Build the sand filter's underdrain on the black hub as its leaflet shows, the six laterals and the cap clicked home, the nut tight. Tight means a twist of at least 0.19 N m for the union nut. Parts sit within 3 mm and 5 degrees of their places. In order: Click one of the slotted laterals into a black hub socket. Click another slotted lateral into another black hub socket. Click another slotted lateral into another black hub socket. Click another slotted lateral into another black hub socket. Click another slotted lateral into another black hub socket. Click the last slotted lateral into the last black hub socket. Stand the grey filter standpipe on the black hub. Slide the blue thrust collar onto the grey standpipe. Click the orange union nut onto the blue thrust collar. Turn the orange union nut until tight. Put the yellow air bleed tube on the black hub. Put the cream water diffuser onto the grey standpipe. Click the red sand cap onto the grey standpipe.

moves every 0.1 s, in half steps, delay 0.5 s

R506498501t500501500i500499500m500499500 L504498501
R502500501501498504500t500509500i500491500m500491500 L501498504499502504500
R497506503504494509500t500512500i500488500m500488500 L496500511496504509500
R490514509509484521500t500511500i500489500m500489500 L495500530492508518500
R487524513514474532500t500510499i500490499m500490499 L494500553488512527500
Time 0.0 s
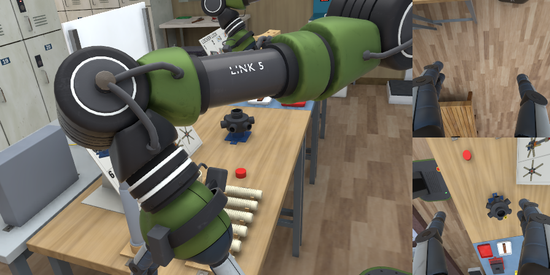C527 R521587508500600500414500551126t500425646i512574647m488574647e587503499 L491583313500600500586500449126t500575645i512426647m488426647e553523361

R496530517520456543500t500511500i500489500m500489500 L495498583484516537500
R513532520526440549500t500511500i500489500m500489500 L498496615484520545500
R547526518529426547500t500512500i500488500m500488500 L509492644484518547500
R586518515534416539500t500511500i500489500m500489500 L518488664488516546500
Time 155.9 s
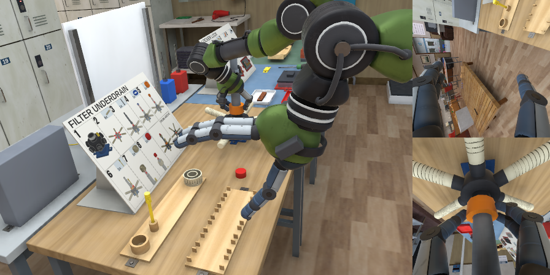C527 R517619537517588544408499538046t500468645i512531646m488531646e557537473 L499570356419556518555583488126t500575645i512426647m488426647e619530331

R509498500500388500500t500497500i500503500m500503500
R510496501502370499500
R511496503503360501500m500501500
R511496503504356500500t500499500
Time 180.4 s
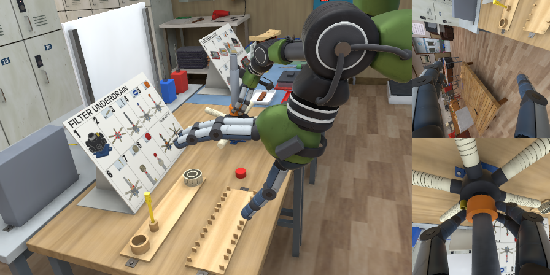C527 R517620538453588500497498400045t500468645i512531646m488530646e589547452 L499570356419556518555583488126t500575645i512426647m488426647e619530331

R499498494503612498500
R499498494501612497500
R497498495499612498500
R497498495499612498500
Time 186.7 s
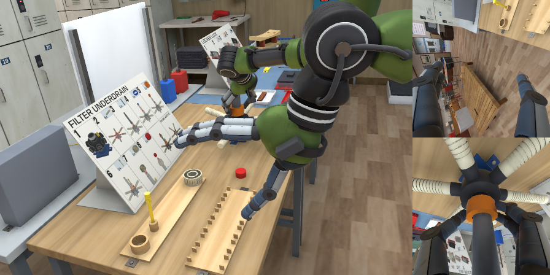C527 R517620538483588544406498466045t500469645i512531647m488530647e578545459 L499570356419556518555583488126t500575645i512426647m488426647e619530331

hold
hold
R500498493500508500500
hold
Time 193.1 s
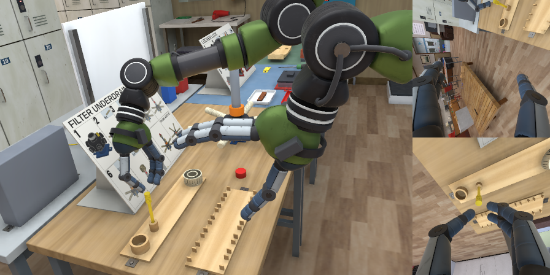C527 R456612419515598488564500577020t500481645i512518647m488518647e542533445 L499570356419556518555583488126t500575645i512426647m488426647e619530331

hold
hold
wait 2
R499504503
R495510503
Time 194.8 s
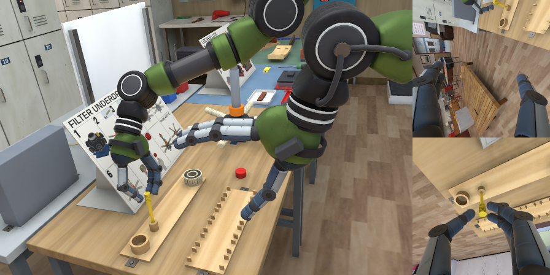C527 R454619419516598487565500576020t500481645i512518647m488518647e535529445 L499570356419556518555583488126t500575645i512426647m488426647e619530331

Ri500495500
Rt500505500i500495500m500494500
Rt500505500i500495500m500494500
Rt500505500i500495500m500494500
Rt500505500i500495500m500494500
Rt500499500i500495500m500494500
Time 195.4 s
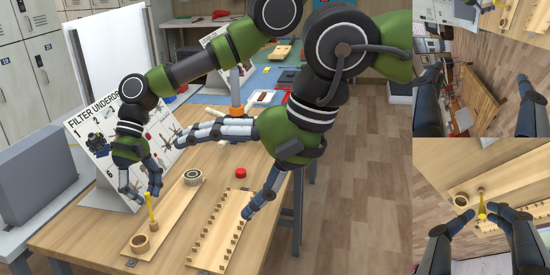C527 R454620419516598487565500576019t500481645i512518647m488517647e535528445 L499570356419556518555583488126t500575645i512426647m488426647e619530331

Rt500502499i500498499m500497499
Rt500504498m500498498
R503494501t500507498i500498499m500498498
R503484501
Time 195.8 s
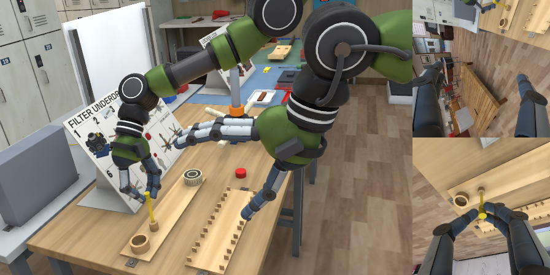C527 R454620419516598487565500576007t500487645i512512647m488510647e535528445 L499570356419556518555583488126t500575645i512426647m488426647e619530331

R504470502t500504499i500497499m500496499
R506458510499502503500
R515454535500502504500
R529454566500504509500
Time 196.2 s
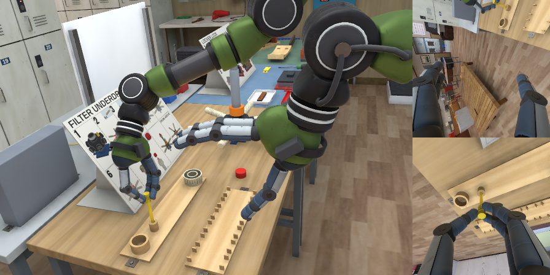C527 R454620419516598487565500576005t500487646i512510647m488508647e535528445 L499570356419556518555583488126t500575645i512426647m488426647e619530331

R544458606501508511500
R554462639502512512500
R554466660501516511500
R552468671502520508500
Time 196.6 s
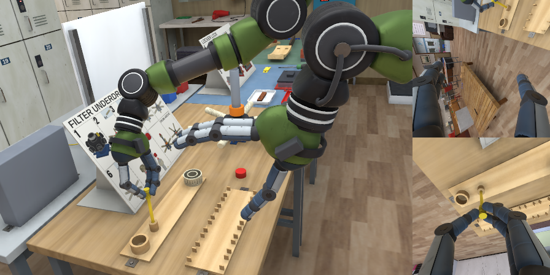C527 R454617419515598486565500576004t500489645i512510647m488509647e538530446 L499570356419556518555583488126t500575645i512426647m488426647e619530331

R546468674502522503500
R540470675503522501500
R534470676503522498500
R530468678502524496500
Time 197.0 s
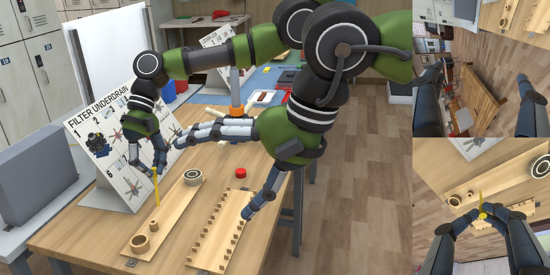C527 R459610433509599487568504573004t500489645i512510647m488509647e551538451 L499570356419556518555583488126t500575645i512426647m488426647e619530331

R525468681501524495500
R525468681501522493500
R525468681499520489500
R530468681497520486500
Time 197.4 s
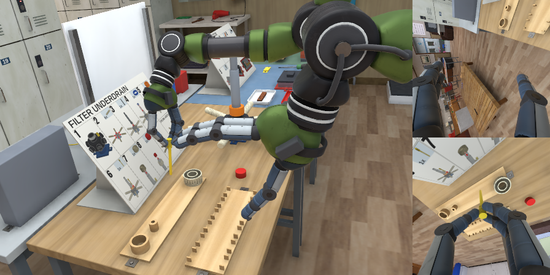C527 R467605460504599486576506565004t500489645i512510647m488509647e561541457 L499570356419556518555583488126t500575645i512426647m488426647e619530331

R539468678492520482500
R549468675489518481500
R566466665487518482500
R585466654488518484500
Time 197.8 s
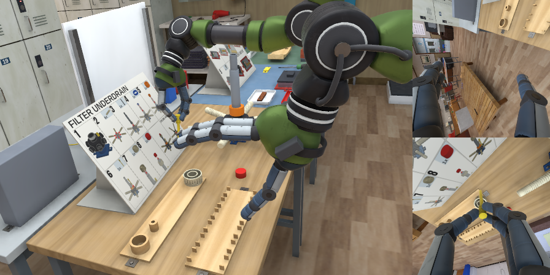C527 R471600489505599486583504555004t500489645i512510647m488509647e559540466 L499570356419556518555583488126t500575645i512426647m488426647e619530331

R608468637495518491500
R627470618502518499500
R646474594509518504500
R654478571514520508500
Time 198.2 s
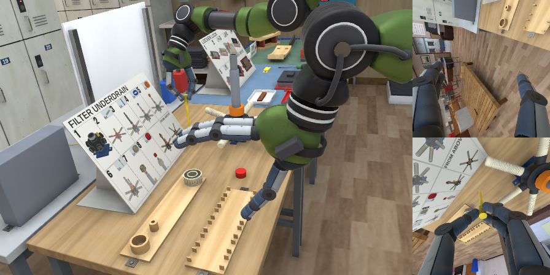C527 R476596518511597481589498546004t500489645i512510647m488509647e552532482 L499570356419556518555583488126t500575645i512426647m488426647e619530331

R642488543516518507500
R618498520515514505500
R577506502
R543510494505504501500
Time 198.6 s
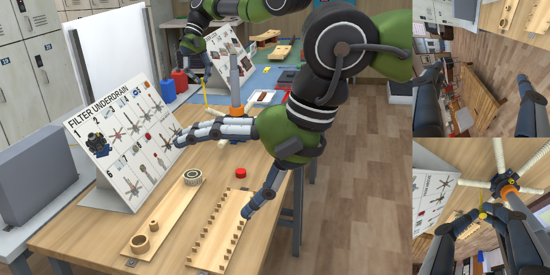C527 R491591541515596475593495537004t500489645i512510647m488509647e554526495 L499570356419556518555583487126t500575645i512426647m488426647e619530331

R517508493
hold
hold
hold
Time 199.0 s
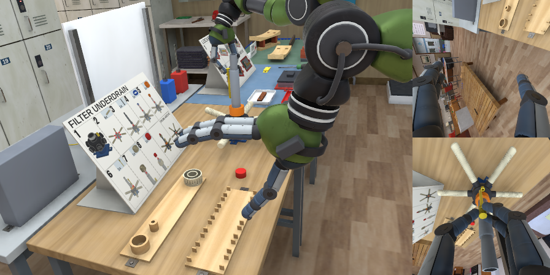C527 R514589551508598481596497527004t500489645i512510647m488509647e568534491 L499570356419556518554583488126t500575645i512426647m488426647e619530331

R502498496
hold
hold
hold
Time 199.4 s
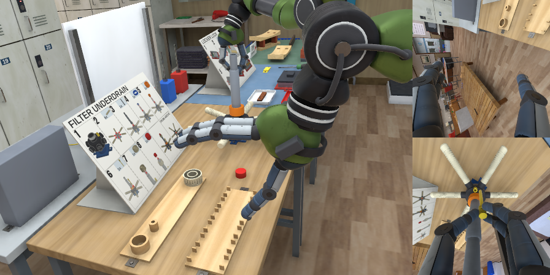C527 R519590551507598483597497525004t500489645i512510647m488509647e571536487 L499570356419556518555583488126t500575645i512426647m488426647e619530331

hold
hold
R500498496
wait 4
R499498494
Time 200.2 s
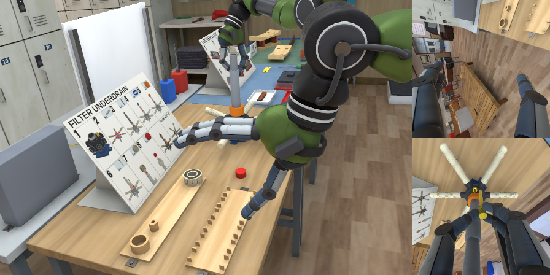C527 R519590550507598483597497525004t500489645i512510647m488509647e572537487 L499570356419556518555583488126t500575645i512426647m488426647e619530331

R495498491
R489500485
R486502483502500499500
R482506480
R483510482
R489518485
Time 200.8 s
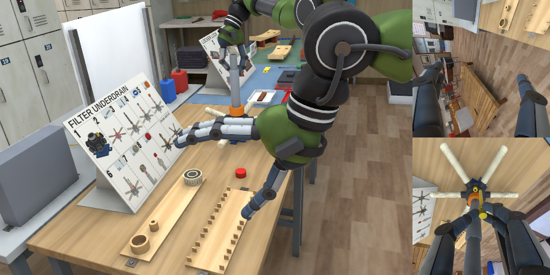C527 R519590550507598483597497525004t500489645i512510647m488509647e571537487 L499570356419556518555583488126t500575645i512426647m488426647e619530331

R495526491
R500530496
R501530497
R501524497
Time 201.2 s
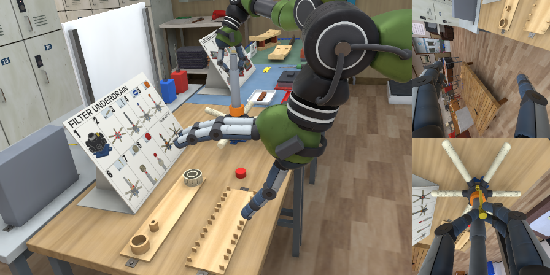C527 R517591548508598484597497525004t500489645i512510647m488509647e571537486 L499570356419556518555583488126t500575645i512426647m488426647e619530331

R501518497
R501512497
R502508499
R502504499
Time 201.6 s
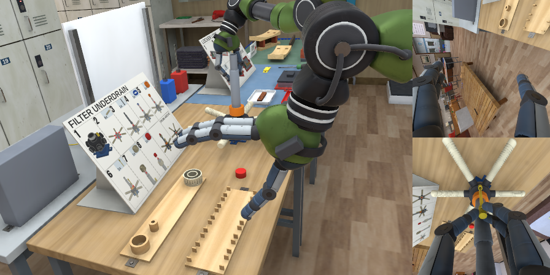C527 R515595547508598484597496525004t500489645i512510647m488509647e571537485 L499570356419556518555583488126t500575645i512426647m488426647e619530331

hold
hold
hold
hold
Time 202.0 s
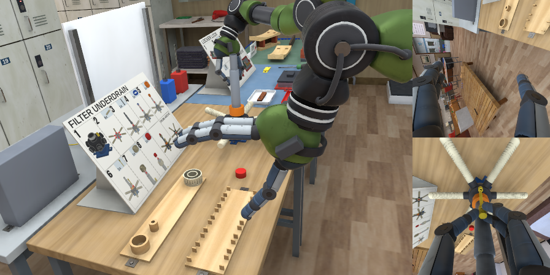C527 R515598546508598484597496525004t500489645i512510647m488509647e570537485 L499570356419556518555583488126t500575645i512426647m488426647e619530331

R502504496
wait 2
R501498497
R502494499
R502484499
R502476499
R502466499
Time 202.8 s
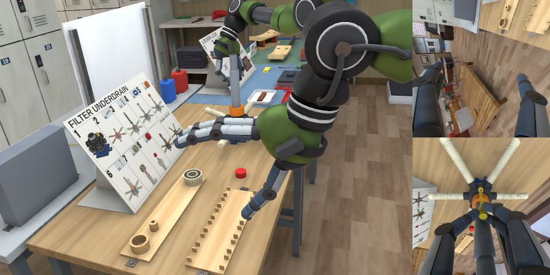C527 R515599547508598484597497525003t500489645i512510647m488508647e570537485 L499570356419556518555583488126t500575645i512426647m488426647e619530331

R502464496
R506464499
R509470504
R515476510
R520484514
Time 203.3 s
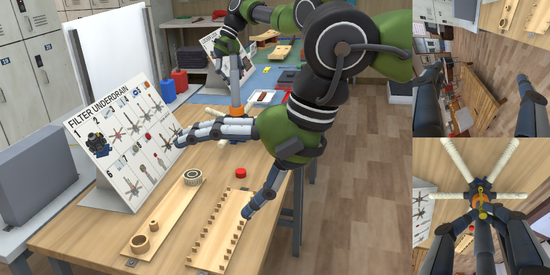C527 R515597547508598484597496525003t500489645i512510647m488508647e571537485 L499570356419556518555583488126t500575645i512426647m488426647e619530331

R520488514
R515492510
R508494507
hold
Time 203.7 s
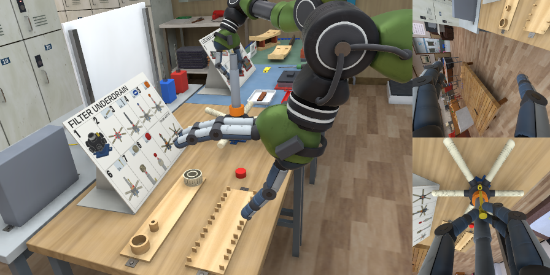C527 R515592547508598484597497525003t500489645i512510647m488508647e571537485 L499570356419556518555583488126t500575645i512426647m488426647e619530331

hold
hold
hold
hold
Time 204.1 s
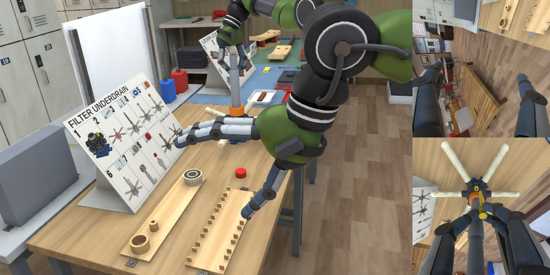C527 R518590549508598484597497525003t500489645i512510647m488508647e571537486 L499570356419556518555583488126t500575645i512426647m488426647e619530331

hold
R499498494502500499500
R495500491
R490502487
R487506485503500501500
R486510483504500500500
R488516484
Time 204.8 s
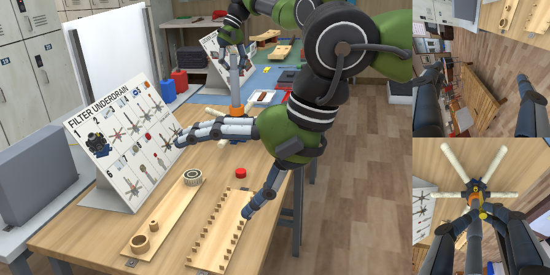C527 R518590550508598484597496525003t500489645i512510647m488508647e571537487 L499570356419556518555583488126t500575645i512426647m488426647e619530331

R493524488503500501500
R498530492
R500530496
R501528497
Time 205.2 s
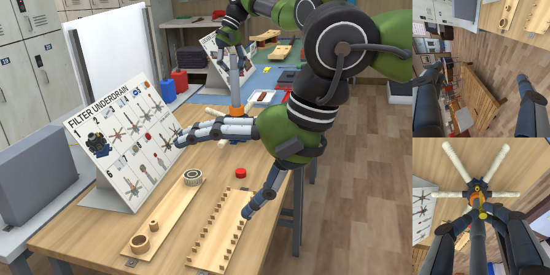C527 R517591548508599485597496525003t500489645i512510647m488508647e571537486 L499570356419556518555583488126t500575645i512426647m488426647e619530331

R501522497
R501516497
R501510497
R502506499
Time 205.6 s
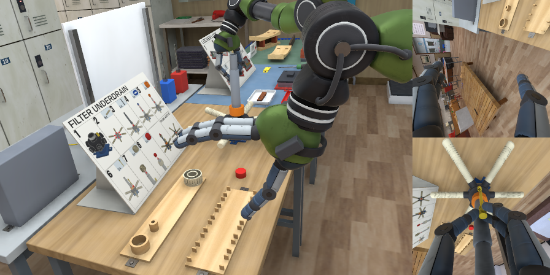C527 R515595547508599486597496525003t500489645i512510647m488508647e571538484 L499570356419556518555583488126t500575645i512426647m488426647e619530331

R502504499
hold
hold
hold
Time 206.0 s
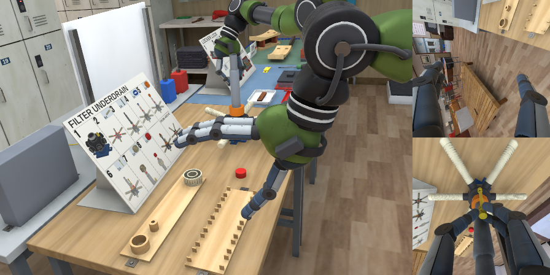C527 R515599547508599486597496525003t500489645i512510647m488508647e571538484 L499570356419556518555583488126t500575645i512426647m488426647e619530331

hold
hold
hold
R501500497
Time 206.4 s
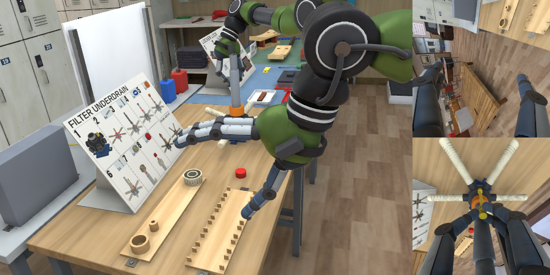C527 R515599547508599486597496525003t500489645i512510647m488508647e571538484 L499570356419556518555583488126t500575645i512426647m488426647e619530331

R501504497
R501508497
R501512497
R502512499
R502510499
hold
R502502496
hold
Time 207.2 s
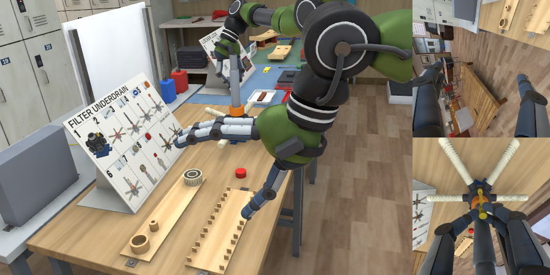C527 R515601547508599486597496525003t500489645i512510647m488508647e571538484 L499570356419556518555583488126t500575645i512426647m488426647e619530331

hold
hold
hold
hold
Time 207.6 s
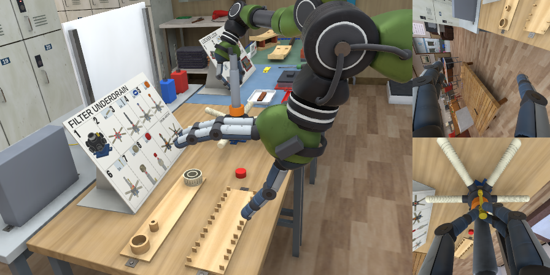C527 R515602547508599486597496525003t500489645i512510647m488508647e571538484 L499570356419556518555583488126t500575645i512426647m488426647e619530331

Rt500502499i500498499m500498499
Rt500501500i500499500m500499500
Rt500498500i500502500m500502500
Rt500497500i500503500m500503500
Rt500496500i500504500m500504500
Rt500493500i500508500m500510500
Rt500495500i500508500m500510499
Ri500507500m500509499
Rm500506499
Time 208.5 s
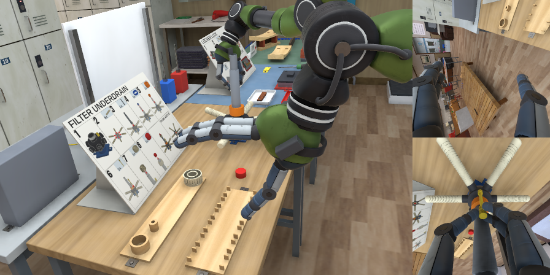C527 R515602547508599486597496525006t500488646i512511647m488510647e571538484 L499570356419556518555583488126t500575645i512426647m488426647e619530331

Ri500500499m500501500
R502494499i500498500m500498500
R500486500m500497500
R501472502m500497500
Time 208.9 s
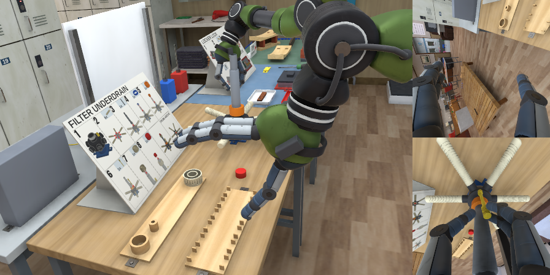C527 R515602547508599486597496525020t500481646i512518647m488518647e571538484 L499570356419556518555583488126t500575645i512426647m488426647e619530331

R500458504
R499452505
R499458505
R499468503
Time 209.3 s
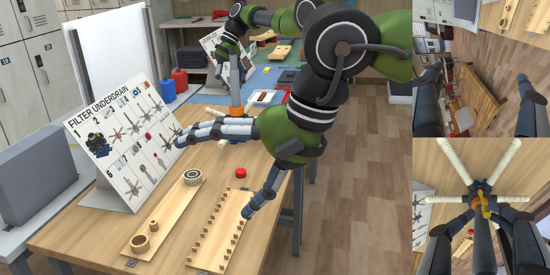C527 R515602547508599486597496525022t500481646i512519646m488520646e571538484 L499570356419556518555583488126t500575645i512426647m488426647e619530331

hold
hold
hold
hold
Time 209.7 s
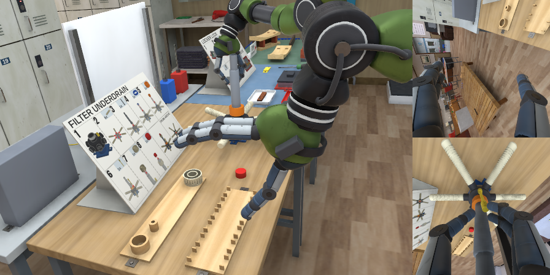C527 R515596548508599486597496525020t500481646i512518647m488518646e571538485 L499570356419556518555583488126t500575645i512426647m488426647e619530331

hold
hold
hold
R502502496
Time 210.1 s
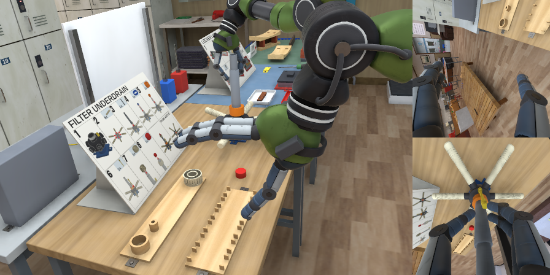C527 R515593548508599486597496525020t500481646i512518647m488518646e570537485 L499570356419556518555583488126t500575645i512426647m488426647e619530331

R506506494
R511512491
R513518490
R513524490
R509528492
R507528496
R503526498
R502522499
